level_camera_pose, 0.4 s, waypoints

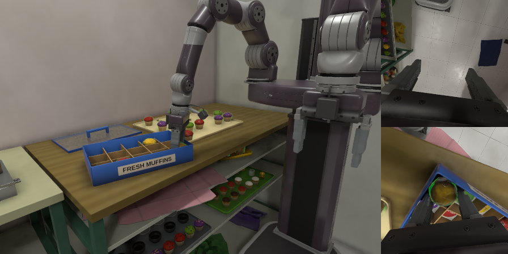R -52 302 793, -10 99 3, -25 0 -97, 51. L 269 185 436, 0 100 0, 72 0 -69, 94. Base. Camera 358, 0 28 96, 100 2 0
R487575448490599503475500403051 L567546359500600500572500431094 B500500500

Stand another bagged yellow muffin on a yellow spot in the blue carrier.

R487575448490600502474499404066
